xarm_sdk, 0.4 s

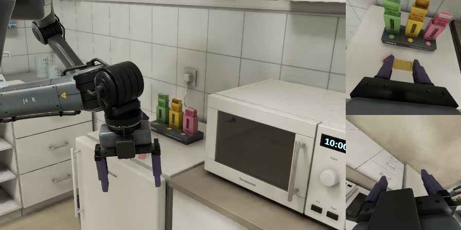R 252 -389 253, 10 7 -99, -98 16 -9, 94. L 396 406 115, 63 37 -68, 50 -87 0, 51. Base. Camera 169 -1051 615, 23 92 -31, 97 -24 2
right.set_servo_cartesian([251.9, -388.6, 252.9, -175.1, 5.1, -98.5])
right.set_gripper_position(850)
left.set_servo_cartesian([395.5, 406.5, 114.8, -179.7, -47.2, 29.8])
left.set_gripper_position(462)
base.move(0.0, 0.0, 0.0)

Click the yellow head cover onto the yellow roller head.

right.set_servo_cartesian([251.8, -388.9, 253.0, -175.1, 5.0, -98.5])
left.set_servo_cartesian([474.1, 438.7, 159.9, -179.8, -42.8, 30.1])
left.set_gripper_position(362)
base.move(0.1, 0.1, 0.0)
